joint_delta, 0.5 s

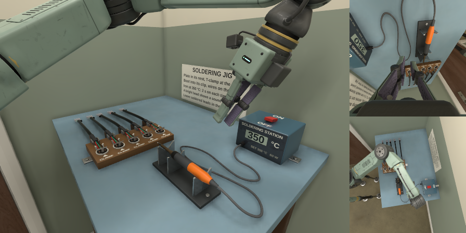R joints -21 118 92 96 -117 -112 25, 643 -151 141, -11 42 -90, -98 11 17, 13. Torso joints 589. Base. Camera 325 -343 283, 62 68 -38, 74 -68 0

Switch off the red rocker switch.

R517432481302579610630488 B500500500
